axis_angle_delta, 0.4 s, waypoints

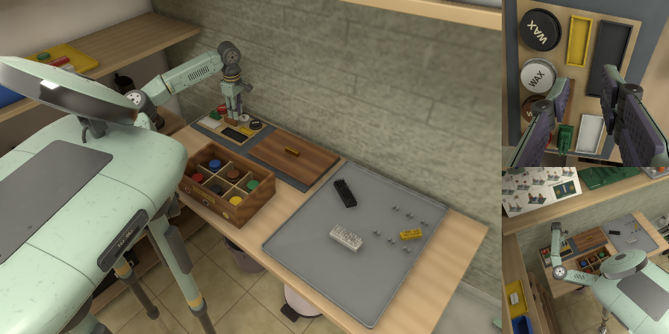R 762 12 109, 0 1 -100, -99 14 0, 32. Base. Camera -213 -560 864, 64 35 -69, 41 -91 -8

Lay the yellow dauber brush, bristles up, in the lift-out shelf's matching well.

position: -5.6 -13.8 0.5; rotation: -0.05 -0.02 1.00 9.2
base: 0.0 0.0 0.0
